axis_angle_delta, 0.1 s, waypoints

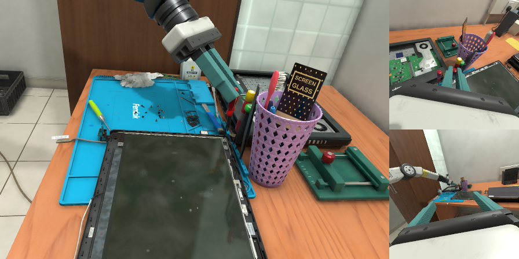R 562 -24 256, 30 95 -7, 95 -30 1, 110. L 804 689 113, 77 12 -62, 16 -99 0, 11. Camera 1041 243 343, -48 69 -54, 77 62 12

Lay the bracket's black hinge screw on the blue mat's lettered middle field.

right position: 0.0 -0.1 0.0; rotation: 0.67 -0.44 -0.60 0.1
left position: 0.0 -0.1 -0.4; rotation: 0.01 0.03 1.00 4.9; gripper: 0.0
